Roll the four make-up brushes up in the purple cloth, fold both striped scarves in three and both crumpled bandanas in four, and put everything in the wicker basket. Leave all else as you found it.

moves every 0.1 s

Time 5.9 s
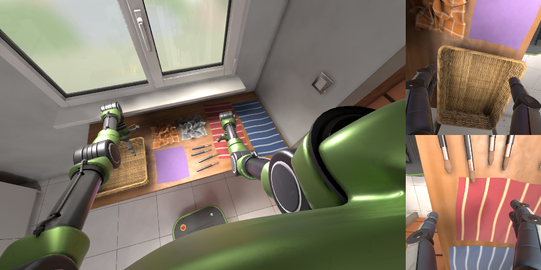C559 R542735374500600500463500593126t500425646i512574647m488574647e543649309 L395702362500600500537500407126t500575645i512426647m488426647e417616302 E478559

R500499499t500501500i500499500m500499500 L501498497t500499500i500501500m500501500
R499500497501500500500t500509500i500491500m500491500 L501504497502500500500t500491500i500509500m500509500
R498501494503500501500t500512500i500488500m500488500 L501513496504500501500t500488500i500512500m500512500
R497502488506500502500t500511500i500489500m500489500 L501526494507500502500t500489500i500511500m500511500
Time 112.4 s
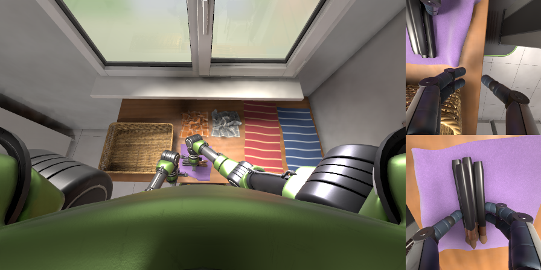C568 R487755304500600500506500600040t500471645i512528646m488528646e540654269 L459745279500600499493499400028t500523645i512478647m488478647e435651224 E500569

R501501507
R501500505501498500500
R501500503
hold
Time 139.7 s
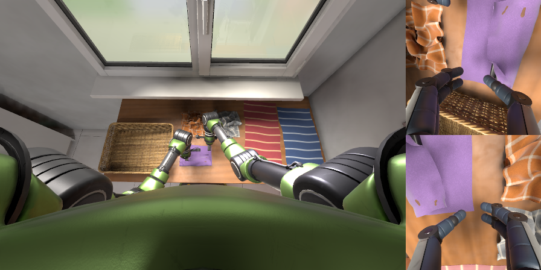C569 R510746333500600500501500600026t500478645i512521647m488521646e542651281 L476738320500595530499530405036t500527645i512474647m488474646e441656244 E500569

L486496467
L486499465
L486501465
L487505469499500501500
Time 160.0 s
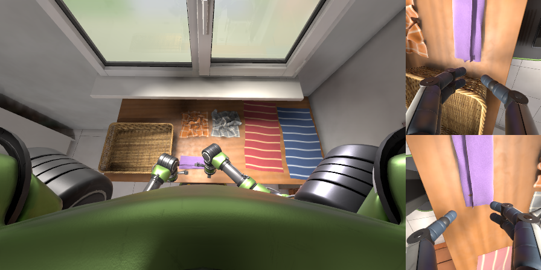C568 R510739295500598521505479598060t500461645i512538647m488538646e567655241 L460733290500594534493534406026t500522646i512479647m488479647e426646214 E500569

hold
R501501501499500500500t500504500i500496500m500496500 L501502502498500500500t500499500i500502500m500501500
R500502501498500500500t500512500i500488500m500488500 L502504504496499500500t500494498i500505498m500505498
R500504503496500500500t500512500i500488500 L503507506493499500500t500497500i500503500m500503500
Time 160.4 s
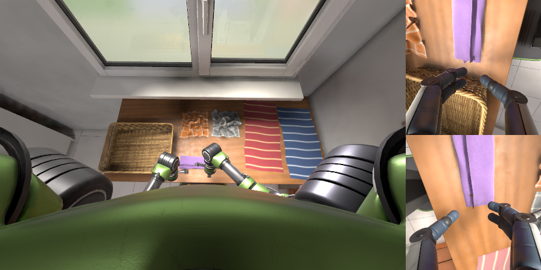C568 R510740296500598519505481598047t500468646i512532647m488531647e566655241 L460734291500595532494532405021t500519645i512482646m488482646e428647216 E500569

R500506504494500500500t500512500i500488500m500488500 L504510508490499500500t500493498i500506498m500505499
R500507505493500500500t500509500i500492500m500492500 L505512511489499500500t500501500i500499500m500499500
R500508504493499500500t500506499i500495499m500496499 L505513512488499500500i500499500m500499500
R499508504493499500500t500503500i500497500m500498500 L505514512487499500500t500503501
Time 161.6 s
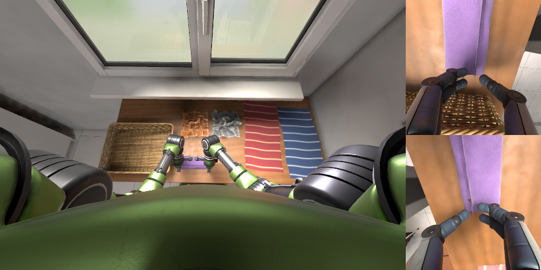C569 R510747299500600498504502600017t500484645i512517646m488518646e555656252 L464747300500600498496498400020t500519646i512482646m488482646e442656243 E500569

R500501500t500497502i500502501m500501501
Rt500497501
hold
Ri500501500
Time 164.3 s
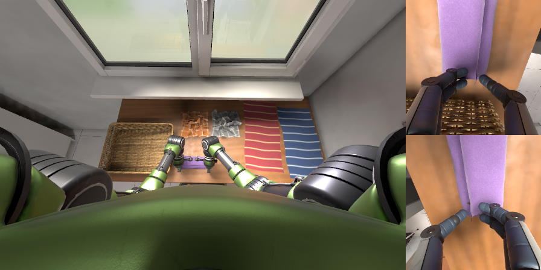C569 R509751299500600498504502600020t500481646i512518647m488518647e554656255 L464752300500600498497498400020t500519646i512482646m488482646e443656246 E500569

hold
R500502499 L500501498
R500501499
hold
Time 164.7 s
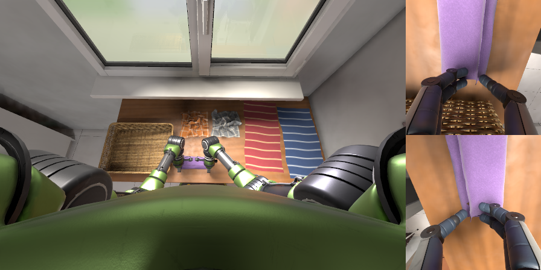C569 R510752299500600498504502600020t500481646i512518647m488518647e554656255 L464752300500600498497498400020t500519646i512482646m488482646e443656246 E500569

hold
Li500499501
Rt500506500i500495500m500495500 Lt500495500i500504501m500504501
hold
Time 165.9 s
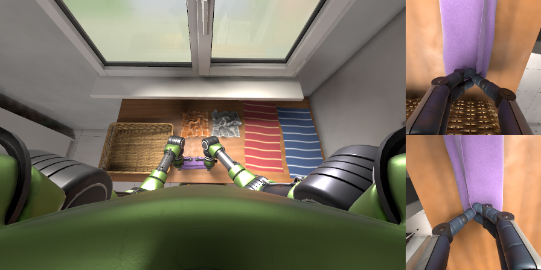C569 R510752299500600498504502600000t500494647i512507648m488507648e554656255 L464752300500600498497498400000t500506646i512494647m488496647e443656246 E500569

Rt500510495i500492496m500492496 Li500506499m500505499
Rt500519490i500485493m500485493 Lt500495498i500504498
Rt500525485i500480490m500480489 Lt500487493i500511495m500511495
Rt500525485 Lt500479488i500517492m500517491
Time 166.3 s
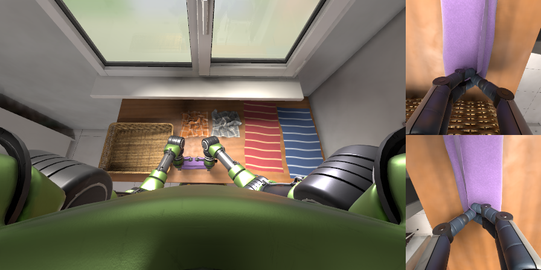C569 R510752299500600498504502600000t500496646i512504647m488505648e554656255 L464752300500600498497498400000t500503646i512495647m488498647e443656246 E500569

Rt500524486m500480490 Lt500477487i500519491m500519490
Li500518491
Lt500480488
hold
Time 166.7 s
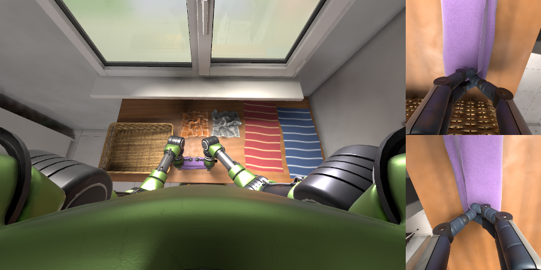C569 R509752299500600498504502600000t500496646i512504647m488505648e554656255 L464752300500600498497498400000t500501645i512496647m488499647e443656246 E500569

hold
hold
hold
hold
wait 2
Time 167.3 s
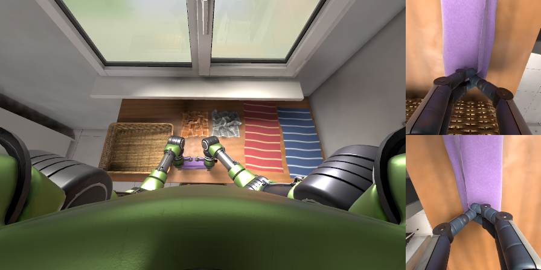C569 R510752299500600498504502600000t500496646i512504647m488505648e554656255 L464752300500600498497498400000t500501645i512496647m488499647e443656246 E500569

hold
R500497499 L500498500
R500495500 L500495500
R500491502501500500500 L500491501
R501488503 L501488503501500500500
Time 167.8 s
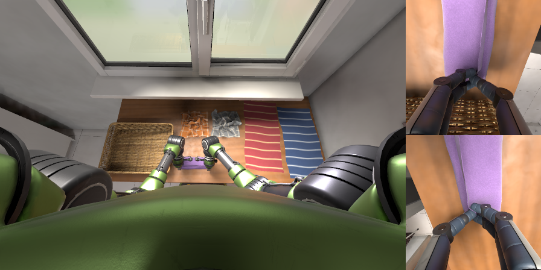C569 R509751299500600498504502600000t500496646i512504647m488505648e554656254 L464751300500600498497498400000t500501645i512496647m488499647e442656246 E500569

R501486505 L501486505
R501486506501500500500 L501486506502500500500
R500486508502500500500 L500486508
R500487509 L500487509
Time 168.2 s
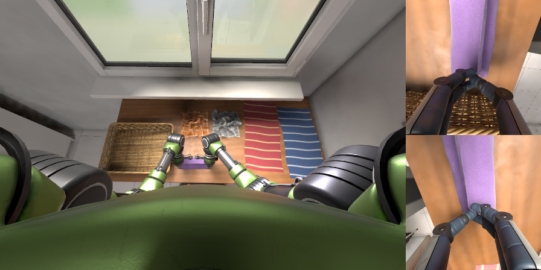C569 R510746302500600500505500600000t500497646i512504647m488505648e555656254 L464746303500600500497500400000t500501645i512496647m488499647e442656245 E500569

R500488510 L500489512501500500500
R501490512501500500500 L500490513
R501492513 L501492514501500500500
R501494514501500499500 L501493515
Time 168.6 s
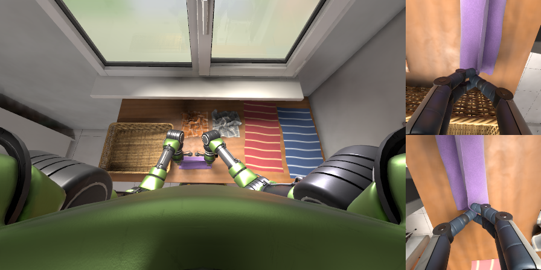C569 R510742306500600501504499600000t500496646i512504647m488505647e554656255 L464743307500600500497500400000t500501645i512496647m488499647e443656247 E500569

R501495515502500499500 L501495515502500500500
R501496515 L500496515
R501497514 L500498514
R501498514501500500500 L500498514501500500500
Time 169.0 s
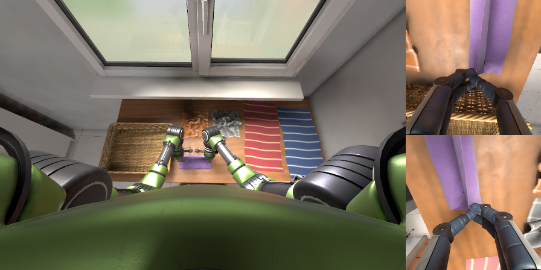C569 R510741311500600502504498600000t500496646i512504647m488505647e552656257 L465741313500600502497502400000t500501645i512496647m488499647e444656250 E500569

R500499512 L501499512
R501499509501500500500 L501499508
L500499505
hold
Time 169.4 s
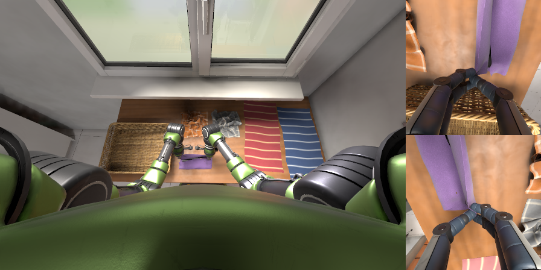C569 R510741314500600503504497600000t500496646i512504647m488505647e551656260 L465741316500600502497502400000t500501645i512496647m488499647e445656253 E500569

hold
L500500499
R500500499
hold
hold
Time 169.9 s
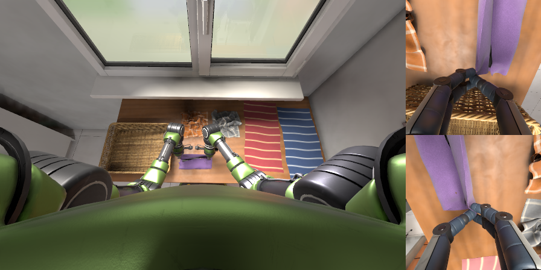C569 R510741315500600503505497600000t500496646i512504647m488505647e551656260 L465741316500600503497503400000t500501645i512496647m488499647e445656254 E500569

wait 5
R500500502 L500500501
R500500505 L500500504
R500501509 L501502509
R501503512 L501503512
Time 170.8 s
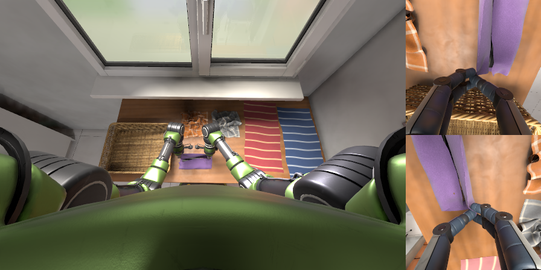C569 R510741316500600503504497600000t500496646i512504647m488505647e550656261 L465741317500600503497503400000t500501645i512496647m488499647e445656255 E500569

R501505514 L501504515
R501505515 L500505515
R501506515 L500506515
R501506514 L500506515
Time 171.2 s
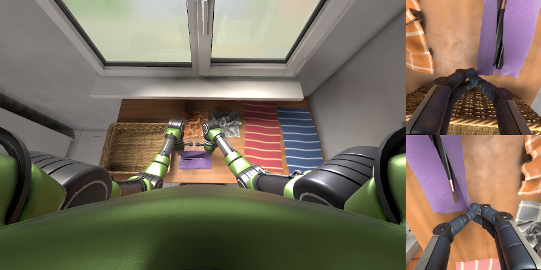C569 R510743321500600503505497600000t500496646i512504647m488505647e548655266 L465743322500600502497502400000t500501645i512496647m488499647e447656261 E500569

R501508514500500500500 L501508514
R501509514 L501509514
R501511514499500500500 L501511513499500500500
R500511513 L501511513
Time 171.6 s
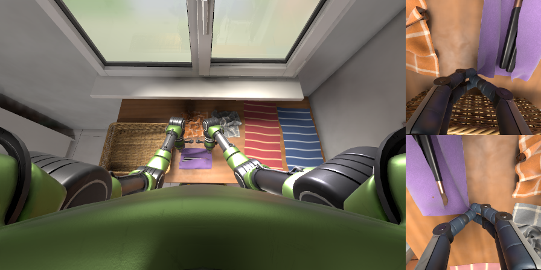C569 R511746327500600503504497600000t500496646i512504647m488505647e546654272 L465747328500600502497502400000t500501645i512496647m488499647e448655267 E500569

R501512511499500500500 L501512512
R501512511499500500500 L500512511499500500500
R501513509 L500513509
R501512508499500500500 L500512508499500500500
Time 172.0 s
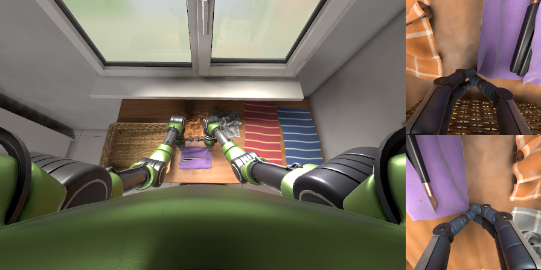C569 R511751330500600501505499600000t500496646i512504647m488505647e543652279 L465751332500600501497501400000t500501645i512496647m488499647e450654275 E500569

R501510505 L500510505
R500507504 L500507503
R501504501 L500504502
R500501501500500500500 L500502500
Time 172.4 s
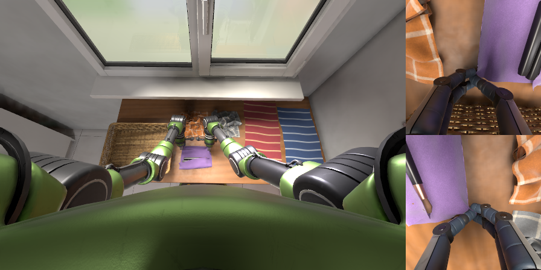C569 R511754332500600500505500600000t500496646i512504647m488505647e541650284 L465754334500600500497500400000t500501645i512496647m488499647e451652279 E500569

R501500499
hold
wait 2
R500500500t500522487i500483491 L501499500t500481488i500517491m500517491
R500499501t500513492i500490494m500489494 L501499501t500490493i500510494m500509494
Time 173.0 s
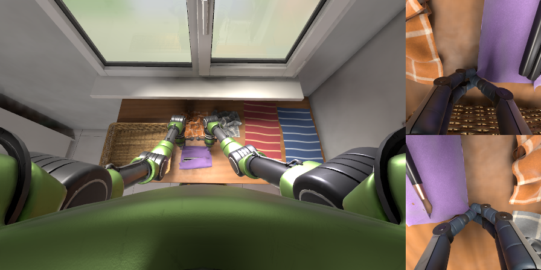C569 R511754332500600500505500600000t500497646i512504647m488505647e541650285 L465754334500600500497500400000t500501645i512496647m488499647e451652280 E500569

R500499502t500496498i500505498m500504498 L500499502t500506498i500495498m500493498
R501499503t500484499i500515499m500514499 L500498502t500518501i500485500m500485500
R501498503t500482500i500517500m500516500 L500498502t500520502i500483501m500483501
R500498503t500484501i500514501m500514501 L500498502t500514502i500488501
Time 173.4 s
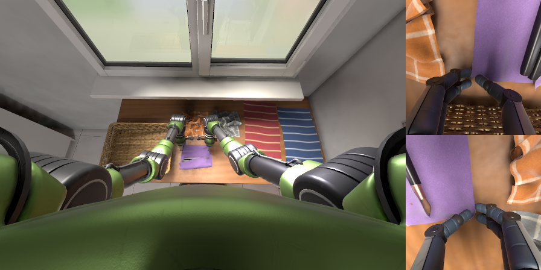C569 R511754333500600500504500600013t500484645i512515646m488515646e540649286 L465754335500600500497500400013t500516645i512485646m488487646e451652281 E500569

R500498502t500494501i500506501m500506501 L500498502
R500498501m500501500 L500498502m500497500
R500498501t500501500i500499500
Ri500499500
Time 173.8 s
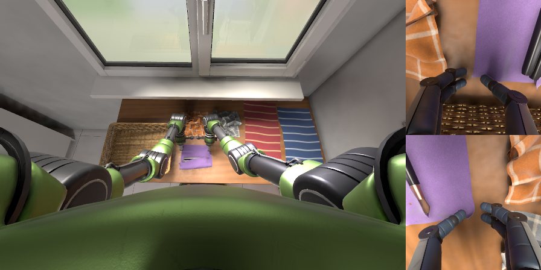C569 R511754334500600500504500600025t500478646i512521647m488520647e540649286 L465754336500600500497500400024t500521646i512480646m488480647e451652282 E500569

hold
hold
R500495498 L500495498
R500490497 L500489497
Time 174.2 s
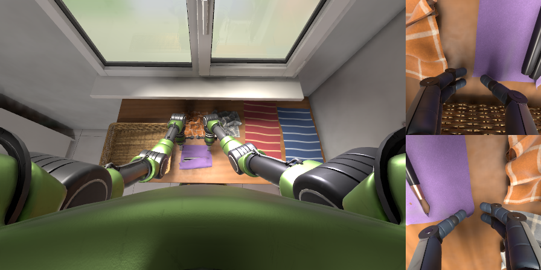C569 R511753334500600500504500600025t500479645i512520647m488520647e540649286 L465753335500600500497500400024t500521646i512480646m488480647e451652281 E500569

R500484494501500500500 L500483494501500500500
R500480491502500500500 L500480491502500500500
R500480485502499500500 L499480484
R499481481502498500500 L499481478502499500500
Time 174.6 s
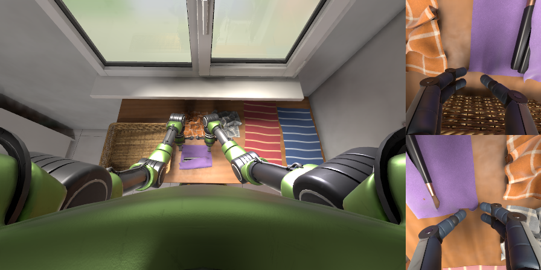C569 R511747331500600502504498600025t500479645i512520647m488520647e543652278 L465747332500600502497502400024t500521646i512480646m488480647e449654273 E500569

R499484476 L499484473501498500500
R499487474501498500500 L499487469501497500500
R499492473500498500500 L499492467
R499496474500497500500 L498496467500497500500
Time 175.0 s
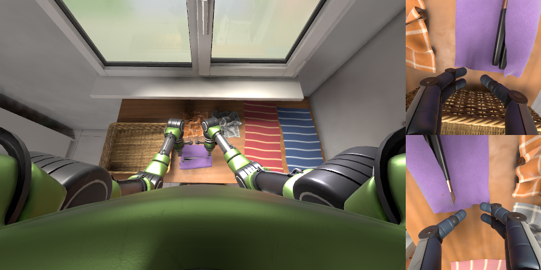C569 R510743323500600503501497600025t500479645i512520647m488520647e547655268 L465743322500600503499503400024t500521646i512480646m488480647e447656261 E500569

R499499474499497500500 L498499468499497500500
R499502475499497500500 L498502469498497500500
R499505476498497500500 L499505470498497500500
R499507478498497500500 L499506472498497500500
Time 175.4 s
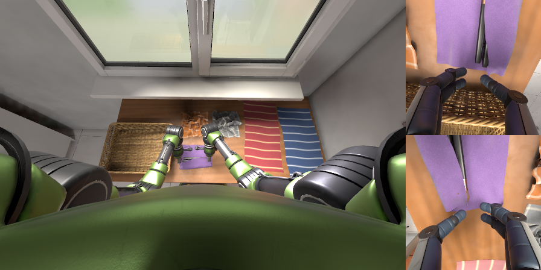C569 R510744315501600502498498600025t500479645i512520647m488520647e549656263 L464744312500600501503501400024t500521646i512480646m488480647e444656252 E500569

R499507483 L499506477
R499506487499498500500 L499506482
R500504492 L500504489499499500500
hold
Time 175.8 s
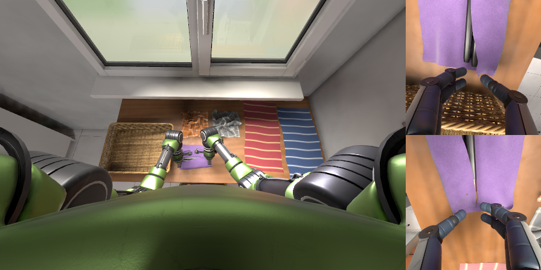C569 R509745311501600500496500600025t500479645i512520647m488520647e550656261 L464745307500600500505500400024t500521646i512480646m488480647e443656247 E500569

hold
hold
R500500499 L500501498t500499500m500501500
R500501499t500504499i500497499m500496499 L500502497t500496499i500503500m500503499
R500503499499500500500t500502500i500498500m500498500 L501504496t500498500i500502500m500501500
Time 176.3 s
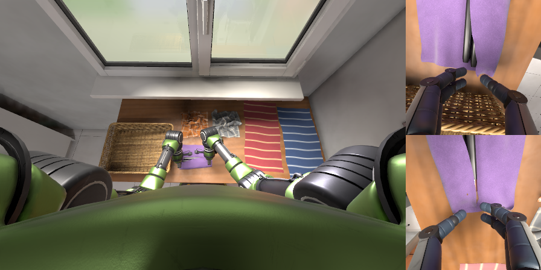C569 R509746311501600500496500600023t500479645i512520646m488520646e550656261 L464746306500600499505499400022t500520646i512480646m488481647e443656247 E500569

R500505499t500505499i500496499m500496499 L501505495499500500500
R500507499t500499500i500501500m500501500 L501507495t500501500
R500508500499500501500i500501500m500501500 L501507495
R500509500t500498501 L501508496499500500500
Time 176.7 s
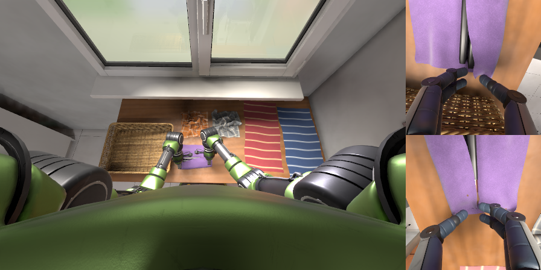C569 R509748310500600499496501600020t500481645i512518646m488518646e549656262 L464748305500600498505498400021t500520645i512482646m488481647e443656247 E500569

R500508500499500500500 L501508496
R500508499499500500500 L501508497499500500500
R500508499498500500500 L500508497499500500500
R500507498 L500506498
